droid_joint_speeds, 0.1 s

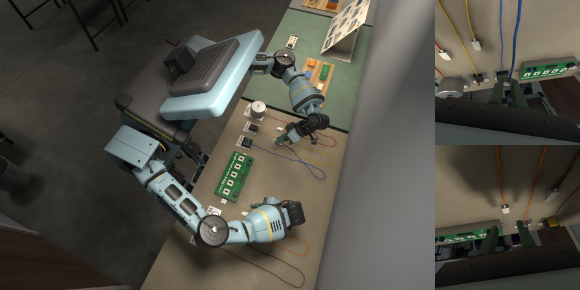R joints 105 23 -100 69 -68 106 39, 461 -179 72, -64 -8 -77, 13 -99 -1, 40. L joints 107 35 -93 83 -62 97 36, 452 170 124, -55 -19 -81, -12 -94 31, 17. Torso joints 434. Base. Camera 456 -445 1081, -23 43 -87, 90 43 -3

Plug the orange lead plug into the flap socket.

[-0.08, -0.08, -0.02, -0.18, -0.02, 0.01, -0.08, 0.64, 0.00, 0.00, 0.00, -0.01, 0.00, 0.00, -0.01, 1.00, 0.000, 0.000, 0.000, 0.00]
